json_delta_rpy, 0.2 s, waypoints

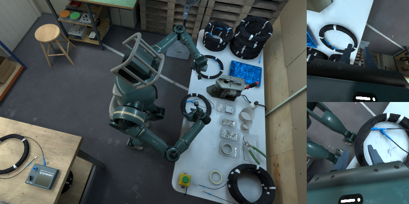R 388 33 827, -44 46 -77, 72 70 0, 56. L 390 351 917, 2 42 -91, -100 2 -1, 33. Base. Camera 276 -542 2053, -11 43 -90, 97 24 0

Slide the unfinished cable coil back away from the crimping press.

{"right": {"position": {"x": -8.6, "y": 7.5, "z": -24.5}, "rotation": {"roll": 0.0, "pitch": 0.0, "yaw": 0.1}}, "left": {"position": {"x": 0.2, "y": 0.2, "z": -0.1}, "rotation": {"roll": 0.1, "pitch": 0.2, "yaw": -0.6}}, "base": {"forward": 0.2, "left": 0.0, "turn_left": 0.0}}
